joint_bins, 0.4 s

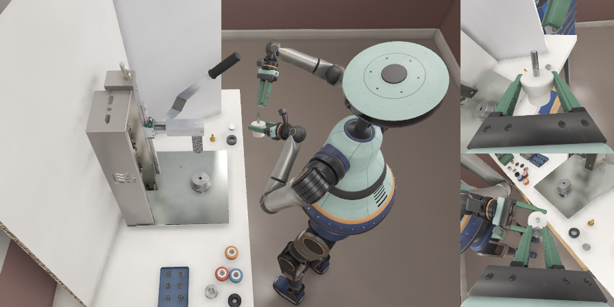R joints 71 23 -54 63 -68 99 -46, 480 -54 1117, -37 67 -64, 91 13 -39, 20. L joints 23 4 -60 119 150 95 34, 451 4 1039, 87 0 -49, -15 -95 -27, 60. Torso joints 443. Camera -199 903 2372, 39 -43 -81, -73 -68 2

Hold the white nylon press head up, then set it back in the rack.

127 116 125 127 127 120 137 0 128 128 128 128 128 128 128 161 128
